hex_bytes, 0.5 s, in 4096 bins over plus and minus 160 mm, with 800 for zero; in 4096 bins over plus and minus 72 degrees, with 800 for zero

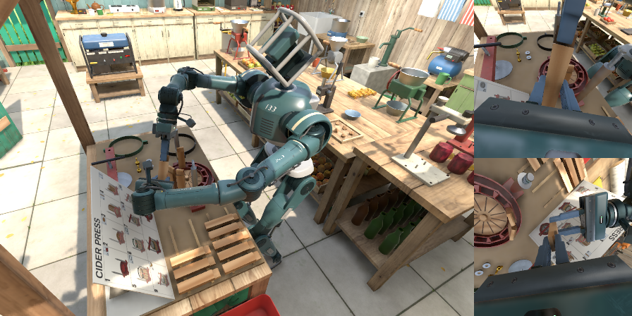R -231 559 667, -10 88 -47, 4 -46 -88, 10. L -239 627 622, -4 47 88, 99 12 -1, 29. Base. Camera 846, 3 64 77, 100 -5 0

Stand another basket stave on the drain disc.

800800800800800800FFF8007FF8007F98017F49A0800800800
